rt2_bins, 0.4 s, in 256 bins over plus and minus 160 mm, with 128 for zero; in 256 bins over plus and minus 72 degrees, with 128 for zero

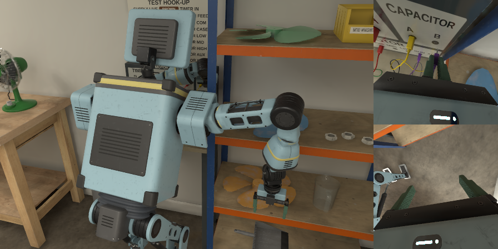R 104 -545 713, 0 -1 -100, 0 -100 1, 110. L 612 -115 1059, 67 5 -74, 9 -100 1, 11. Base. Camera -915 -597 1611, 83 34 -44, 37 -93 -3

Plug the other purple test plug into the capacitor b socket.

0 128 128 128 128 128 128 0 128 131 131 128 129 128 255 128 128 128
